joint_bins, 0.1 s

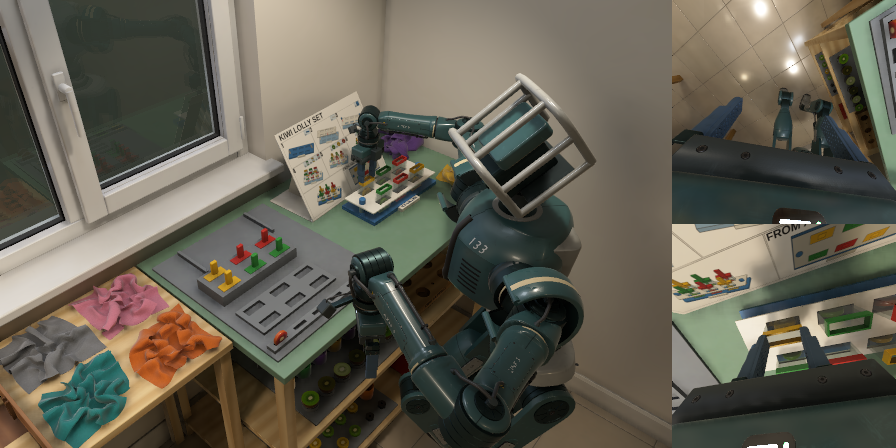R joints 103 107 -101 88 -94 91 28, 260 -644 108, 0 0 -100, -73 -69 0, 44. L joints 105 54 -81 120 108 -103 69, 362 206 249, 0 0 -100, 0 -100 0, 110. Torso joints 374. Base. Camera 485 976 1136, -6 -80 -60, -100 7 0

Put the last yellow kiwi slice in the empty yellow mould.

128 128 128 128 128 128 128 102 128 128 128 128 128 128 128 255 128 128 128 128
